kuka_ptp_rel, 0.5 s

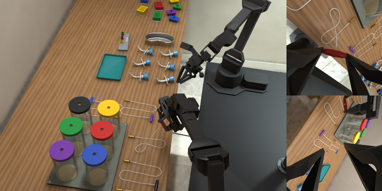R joints 58 -28 137 -35 30 111, 285 -215 217, 60 44 -67, 24 70 67, 44. L joints 66 33 67 -9 65 -73, 314 -31 130, 23 -17 -96, 59 -75 28, 49. Camera 215 918 1241, 14 -69 -71, -98 -21 1

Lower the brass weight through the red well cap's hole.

R: PTP_REL {A1 0.25, A2 6.98, A3 -1.97, A4 -5.89, A5 -2.15, A6 -1.64}
L: PTP_REL {A1 -7.00, A2 -11.11, A3 2.15, A4 13.33, A5 -8.95, A6 11.17}
L: GRIP(39.1)
